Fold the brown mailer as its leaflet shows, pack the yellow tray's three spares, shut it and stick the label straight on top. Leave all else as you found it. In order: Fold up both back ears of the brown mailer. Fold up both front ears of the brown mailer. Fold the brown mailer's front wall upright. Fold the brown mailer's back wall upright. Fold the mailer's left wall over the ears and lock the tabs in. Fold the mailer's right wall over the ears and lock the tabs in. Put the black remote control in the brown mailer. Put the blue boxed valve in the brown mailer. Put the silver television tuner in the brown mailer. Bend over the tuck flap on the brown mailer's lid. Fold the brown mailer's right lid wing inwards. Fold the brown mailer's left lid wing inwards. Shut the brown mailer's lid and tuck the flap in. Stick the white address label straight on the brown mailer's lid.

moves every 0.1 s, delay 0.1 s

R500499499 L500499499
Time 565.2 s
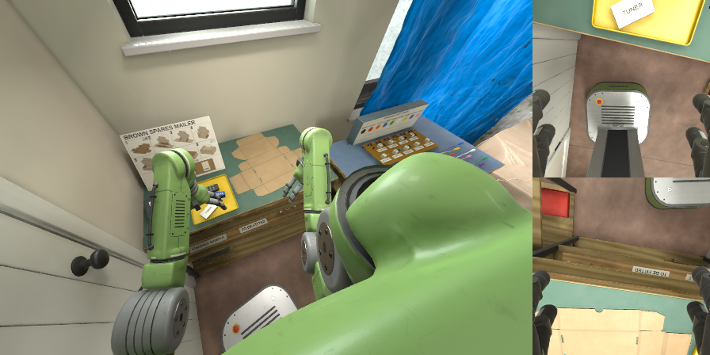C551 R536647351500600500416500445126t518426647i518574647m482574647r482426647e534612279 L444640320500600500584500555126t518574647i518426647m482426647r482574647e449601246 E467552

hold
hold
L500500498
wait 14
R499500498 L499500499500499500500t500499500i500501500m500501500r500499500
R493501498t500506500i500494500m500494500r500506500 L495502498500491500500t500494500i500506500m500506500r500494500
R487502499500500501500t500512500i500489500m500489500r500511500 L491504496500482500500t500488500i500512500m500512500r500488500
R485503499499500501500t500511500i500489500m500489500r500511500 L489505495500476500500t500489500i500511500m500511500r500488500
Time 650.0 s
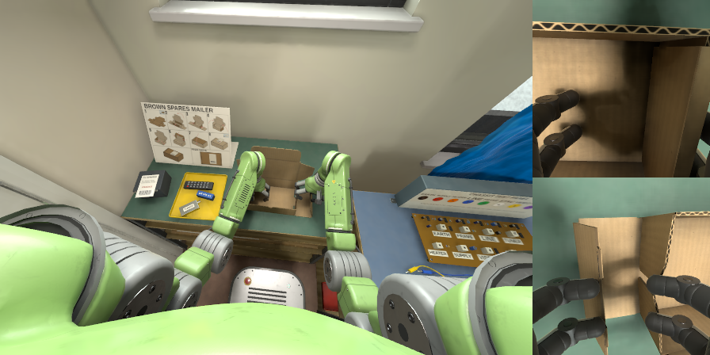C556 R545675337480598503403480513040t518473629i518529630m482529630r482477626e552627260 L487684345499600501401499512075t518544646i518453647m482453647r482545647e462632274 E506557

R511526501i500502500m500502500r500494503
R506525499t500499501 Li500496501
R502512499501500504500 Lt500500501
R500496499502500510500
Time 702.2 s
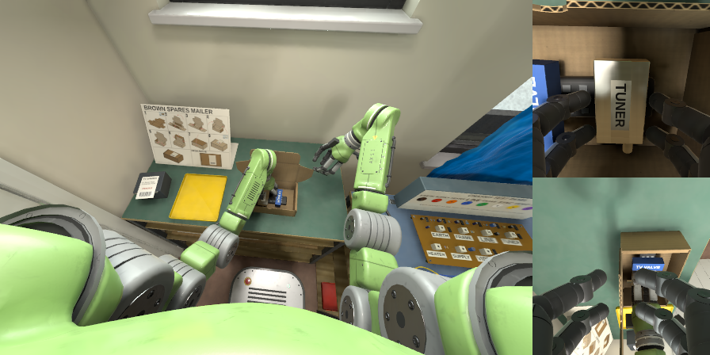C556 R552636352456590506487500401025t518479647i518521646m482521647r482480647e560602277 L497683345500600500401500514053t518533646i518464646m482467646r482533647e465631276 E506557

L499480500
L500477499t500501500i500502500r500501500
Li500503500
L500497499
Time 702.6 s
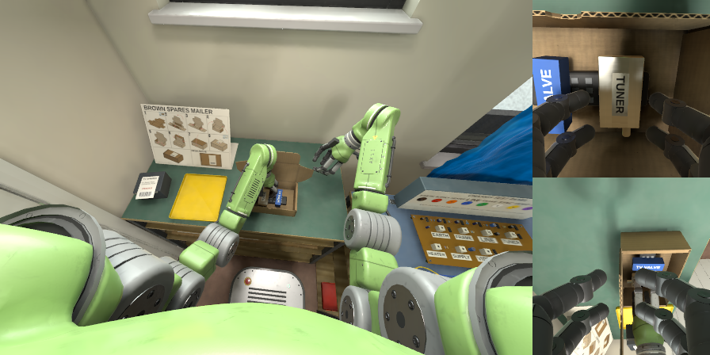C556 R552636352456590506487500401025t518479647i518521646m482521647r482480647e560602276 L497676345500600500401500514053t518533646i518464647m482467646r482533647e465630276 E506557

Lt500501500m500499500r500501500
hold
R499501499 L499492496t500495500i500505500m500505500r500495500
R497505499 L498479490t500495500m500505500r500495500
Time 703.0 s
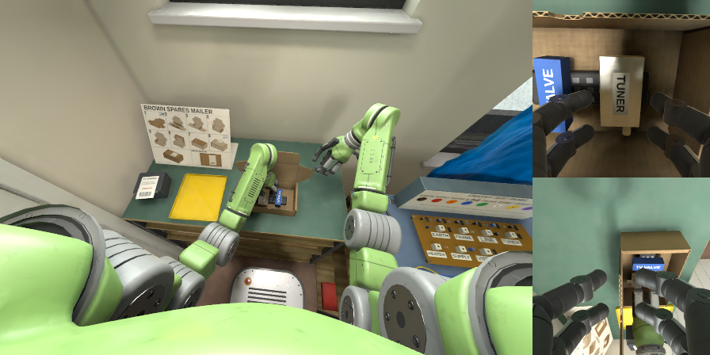C556 R552636352456590506487500401025t518479647i518521646m482521647r482480647e560602276 L497675344500600500401500514052t518534646i518466647m482466646r482534647e465629276 E506557

R495507499 L499467486502504501500i500505500r500495500
R495507499 L500459487504511502500t500495500i500506500m500505500r500495500
R495507498500501500500 L502458490506518503500i500506500m500505500r500495500
R496508499 L504462495507523505500t500495500i500506500r500495500
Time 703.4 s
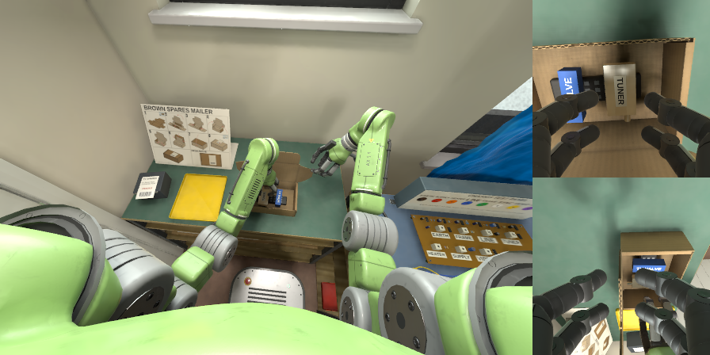C556 R550639352456590506487500401025t518479647i518521646m482521647r482480647e559604276 L497661340498600505403497525039t518527646i518472647m482472646r482528647e464626273 E506557

R496509500 L504465498508526506500t500496500i500506500m500504500r500495500
R495509500 L504467499509527506500t500496500i500506500m500504500r500495500
R495508499 L505468500509526505500t500496500i500506500m500504500r500495500
R495508498 L504468499509526505500t500496500i500506500m500504500r500495500
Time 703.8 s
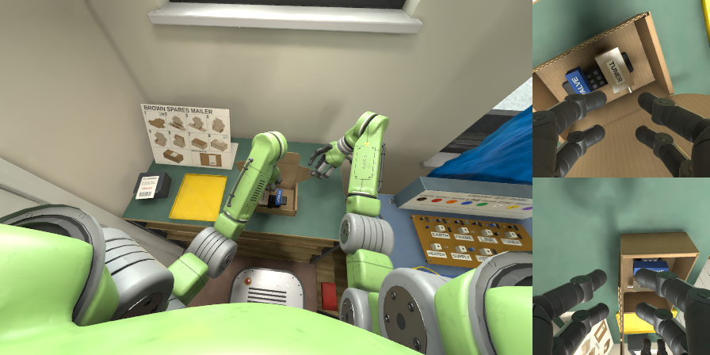C556 R549643352456590506486500401025t518479647i518521646m482521647r482480647e559607276 L498647340495598517418486555028t518522646i518478647m482477646r482522647e465619269 E506557

R495507499 L504468499509526505500t500496500i500506500m500504500r500495500
R495507500 L504469499509526505500t500496500i500506500m500504500r500495500
R496508500 L504469499509526505500t500496500i500506499m500504500r500495500
R496508500 L504468500509526506500t500496500i500506499m500504500r500495500
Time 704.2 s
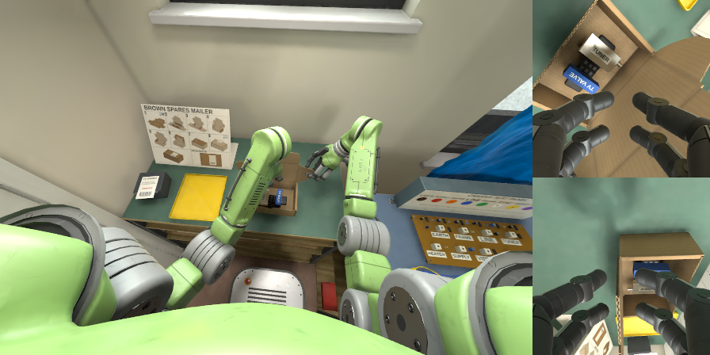C556 R546647352456590506486500401025t518479647i518521646m482521647r482480647e558609275 L501632340498594534451469582015t518517646i518486647m482482646r482516647e465615266 E506557

R495508500 L505469504507526506500t500496500i500506500m500504500r500495500
R495508499 L506472509504526506500t500496500m500504500r500495500
R495508499 L508476519500525507500t500496500i500505500m500504500r500495500
R495508500 L511483529494524509500t500496500i500504500m500504500r500495500
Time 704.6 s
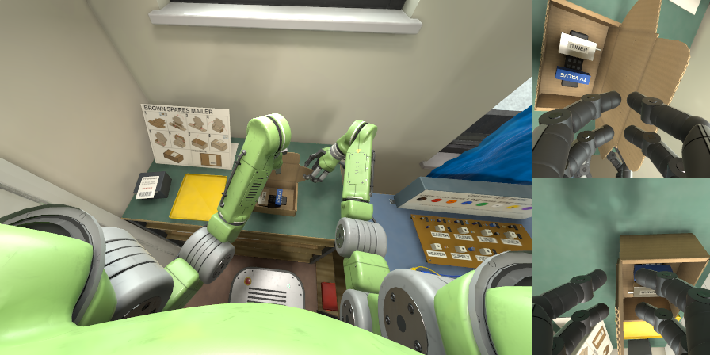C556 R545651353456590506486500401025t518479647i518521646m482521647r482480647e557611275 L504619344505591541489460591003t518512646i518492647m482486646r482510647e465609267 E506557

R496508501 L510491533489518508500t500496500m500504500r500495500
R497508500 L507500531486509505500t500496500m500504500r500496500
R497506499 L503504522488503502500t500495500m500505500
Lm500505500
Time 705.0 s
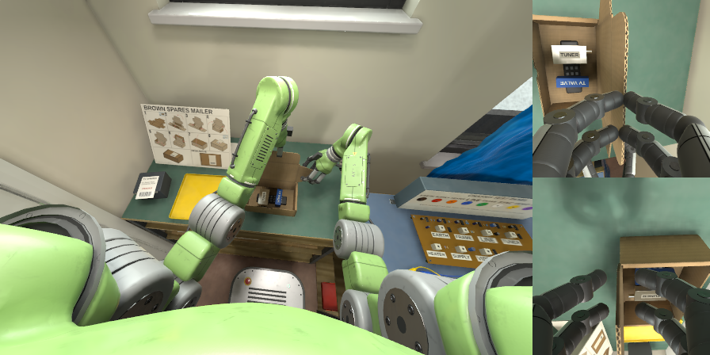C556 R543655352456590506486500401025t518479647i518521646m482521647r482480647e556613274 L508617357503597523513476596000t518508647i518494647m482491647r482505647e472595282 E506557

L499499499499500500500t500498499i500502499m500503500
Lt500495498i500508497m500506498r500493497
Lm500506497
hold
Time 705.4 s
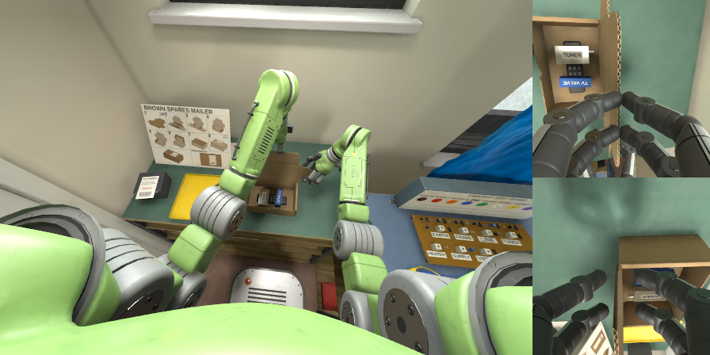C556 R543655353456590506486500401025t518479647i518521646m482521647r482480647e556614274 L508617358503598521514479597000t518506647i518494647m482492647r482505647e473592286 E506557

Li500507497
R499500500 L499500500
R499500500 L499500500t500496498m500505498r500494497
Li500506497
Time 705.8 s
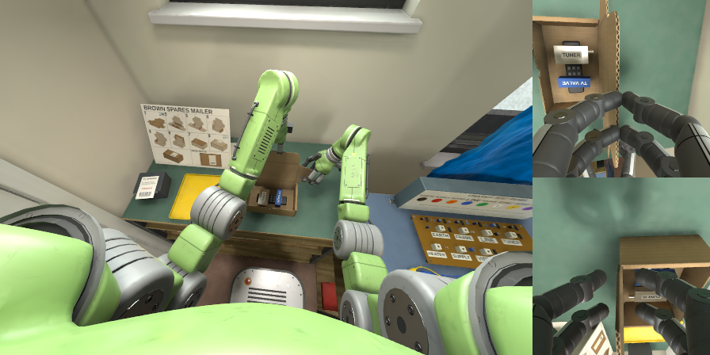C556 R543655353456590506486500401025t518479647i518521646m482521647r482480647e556614274 L508617358503598521514479597000t518506647i518494648m482493647r482505647e473592285 E506557

R500499499 Lm500504498
hold
Lt500497498r500495498
Rt500503500i500498500m500497500r500503500 L500500499
Rt500505500i500496500m500495500r500505500 L500506499
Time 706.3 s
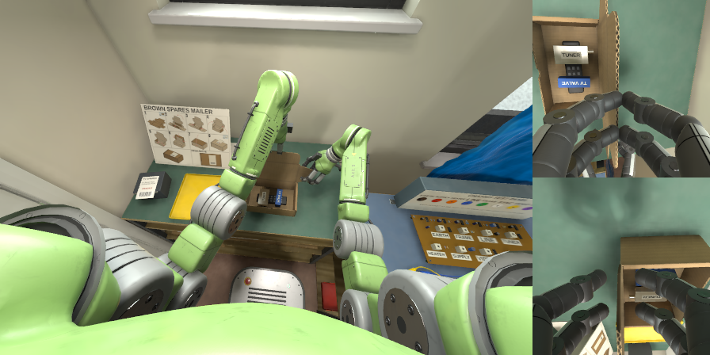C556 R543655353456590506486500401025t518480647i518521646m482521647r482480647e556613274 L508617358503598521514479597000t518507647i518494647m482492647r482505647e473592286 E506557

Rt500505500i500496500m500495500r500506500 L500511498i500505497
Rt500505500i500496500m500495500r500506500 L499509494501499500500
Rt500505500i500496500m500495500r500506500 L498507490501499499500t500496498m500504498
Rt500505500i500496500m500495500r500506500 L498507486502500499500t500496498i500502500
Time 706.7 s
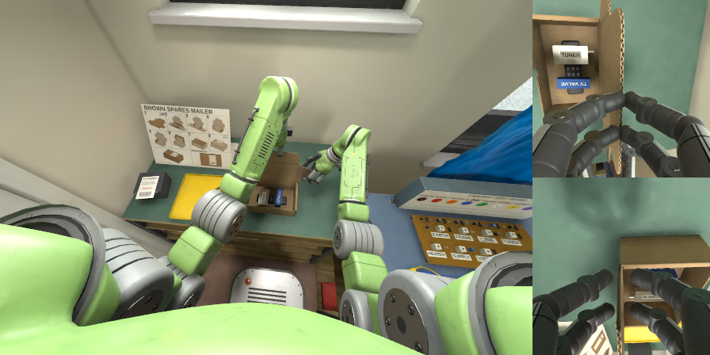C556 R543655353456590506486500401014t518486647i518516646m482515647r482486647e556614275 L508620357503597522513478597000t518508647i518497645m482492647r482505647e473595285 E506557

Rt500505500i500496500m500495500r500506500 L497510481503500500500i500501500
Rt500505500i500496500m500495500r500506500 L497516478504500500500t500496498
Rt500505500i500496500m500499500r500506500 L496522476504500499500r500496498
Rt500504500i500495500 L496530478504500499500
